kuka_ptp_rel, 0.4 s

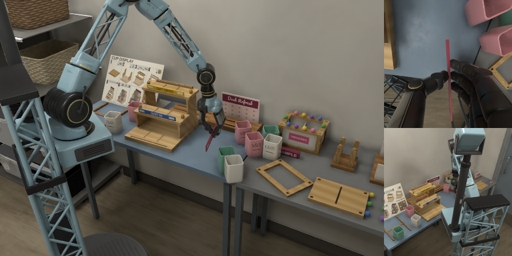R joints -18 38 -31 116 30 29 20, 653 -95 153, 6 -9 -99, 61 -79 11, 0, tips 0 -9 174, 30 10 178, 0 13 178, -30 16 177. Torso joints 599. Base. Camera -137 -1249 1020, 43 74 -52, 85 -52 -3

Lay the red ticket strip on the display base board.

PTP_REL {A1 -3.50, A2 -0.53, A3 -2.04, A4 2.34, A5 1.92, A6 -0.52, A7 6.36}
SET_thumb({thumb_x 0.0, thumb_y -1.0, thumb_z 1.0})
SET_index({index_x 0.0, index_y -1.1, index_z -0.8})
